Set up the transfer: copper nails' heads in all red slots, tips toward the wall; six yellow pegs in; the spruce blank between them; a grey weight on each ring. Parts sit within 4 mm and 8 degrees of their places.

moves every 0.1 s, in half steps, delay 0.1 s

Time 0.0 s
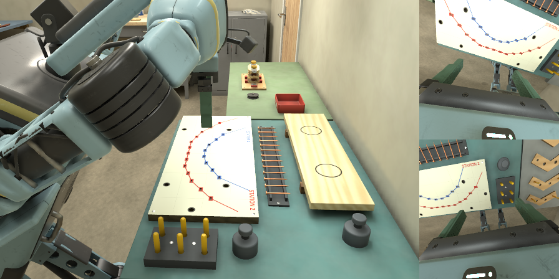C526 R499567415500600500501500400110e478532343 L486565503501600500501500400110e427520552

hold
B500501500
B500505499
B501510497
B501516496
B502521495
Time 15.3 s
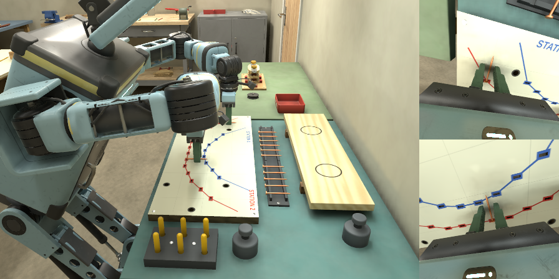C526 R490634485500600500492500400021e492560410 L517633553500600500493500400020e469573613

R502490499 L501488497
R508476498 L505476496
R530466493 L519470489
R558466488 L536470478
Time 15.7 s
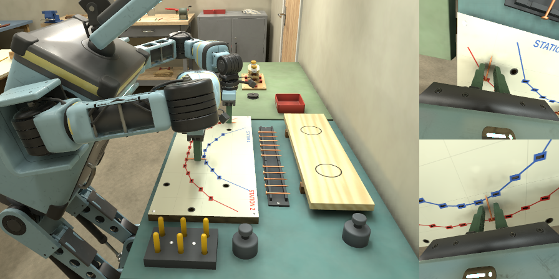C526 R491630484500600500493500400021e491559409 L518630552500600500493500400021e471571612

R579478485e497492488 L547480473
R588490485 L551490472
R592498483 L551496472
R589500482 L551498472e538490460
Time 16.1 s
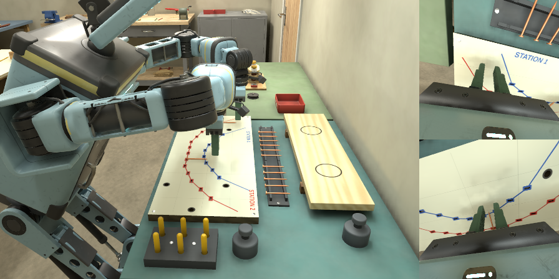C526 R508626481499600500493500400021e491559407 L528626546500600500493500400021e479570604

R591500481 L551498472
R590502484 L550500470
R590502484 L550504470
R590502484 L553504471
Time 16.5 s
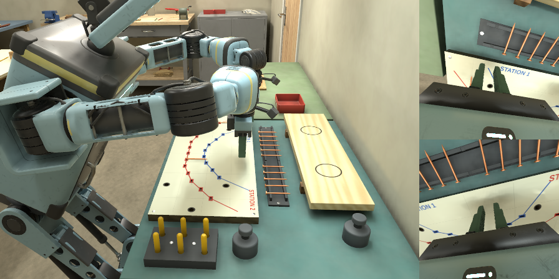C526 R528626477499600500493500400021e492563411 L539626540500600500493500400021e487569595

R583506483 L551506472
R569512487 L547510473
R548518493 L534516479
R525520497 L519522489
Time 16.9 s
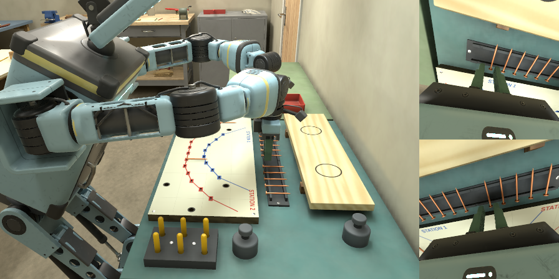C526 R545628473499600500492500400021e493567418 L549627533500600500493500400021e493571585

R508516498 L507516497
R502510499 L502510499
R500504500
L500502500500502500500
